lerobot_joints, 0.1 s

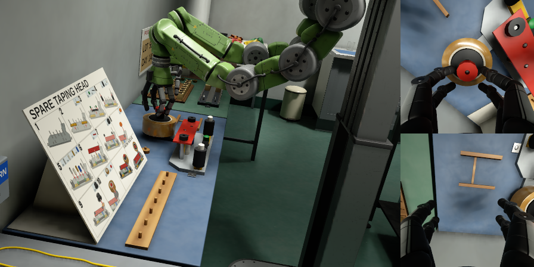R joints 0 4 59 51 118 150 21, 554 -197 130, 0 0 -100, -13 99 0, 116, tips 19 -67 147, 18 66 147, -18 66 147, -18 -66 147. L joints -20 26 21 68 117 152 94, 565 26 104, 0 0 -100, -74 67 0, 45, tips 18 31 147, 18 -31 146, -18 -31 146, -18 31 147. Torso joints 780. Base. Camera 321 1301 525, 6 -93 -35, -99 -12 13
{"right_j1.pos": -0.1, "right_j2.pos": 3.8, "right_j3.pos": 59.2, "right_j4.pos": 50.5, "right_j5.pos": 118.4, "right_j6.pos": 149.9, "right_j7.pos": 21.1, "right_grip.pos": 92, "right_thumb_x.pos": 18.5, "right_thumb_y.pos": -66.5, "right_thumb_z.pos": 146.8, "right_index_x.pos": 18.4, "right_index_y.pos": 65.7, "right_index_z.pos": 147.1, "right_middle_x.pos": -18.4, "right_middle_y.pos": 66.2, "right_middle_z.pos": 146.7, "right_ring_x.pos": -18.4, "right_ring_y.pos": -66.5, "right_ring_z.pos": 146.6, "left_j1.pos": -19.5, "left_j2.pos": 25.5, "left_j3.pos": 20.7, "left_j4.pos": 68.1, "left_j5.pos": 116.9, "left_j6.pos": 151.7, "left_j7.pos": 94.4, "left_grip.pos": 36, "left_thumb_x.pos": 18.3, "left_thumb_y.pos": 30.8, "left_thumb_z.pos": 146.8, "left_index_x.pos": 18.4, "left_index_y.pos": -30.7, "left_index_z.pos": 146.3, "left_middle_x.pos": -18.4, "left_middle_y.pos": -30.8, "left_middle_z.pos": 146.4, "left_ring_x.pos": -18.4, "left_ring_y.pos": 30.6, "left_ring_z.pos": 146.6, "t1.pos": 780.0, "forward.pos": 0.0, "left.pos": 0.0, "turn_left.pos": 0.0}

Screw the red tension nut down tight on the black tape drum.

{"right_j1.pos": -0.1, "right_j2.pos": 3.8, "right_j3.pos": 59.2, "right_j4.pos": 50.5, "right_j5.pos": 118.4, "right_j6.pos": 149.9, "right_j7.pos": 21.1, "right_grip.pos": 92, "right_thumb_x.pos": 18.4, "right_thumb_y.pos": -66.4, "right_thumb_z.pos": 146.8, "right_index_x.pos": 18.4, "right_index_y.pos": 65.8, "right_index_z.pos": 147.2, "right_middle_x.pos": -18.4, "right_middle_y.pos": 66.3, "right_middle_z.pos": 146.8, "right_ring_x.pos": -18.4, "right_ring_y.pos": -66.2, "right_ring_z.pos": 147.1, "left_j1.pos": -19.4, "left_j2.pos": 25.7, "left_j3.pos": 20.0, "left_j4.pos": 68.8, "left_j5.pos": 116.3, "left_j6.pos": 152.3, "left_j7.pos": 99.3, "left_grip.pos": 36, "left_thumb_x.pos": 18.8, "left_thumb_y.pos": 31.7, "left_thumb_z.pos": 146.1, "left_index_x.pos": 18.4, "left_index_y.pos": -30.5, "left_index_z.pos": 146.2, "left_middle_x.pos": -18.4, "left_middle_y.pos": -30.5, "left_middle_z.pos": 146.3, "left_ring_x.pos": -18.4, "left_ring_y.pos": 30.1, "left_ring_z.pos": 146.3, "t1.pos": 780.0, "forward.pos": 0.2, "left.pos": -0.2, "turn_left.pos": 0.0}
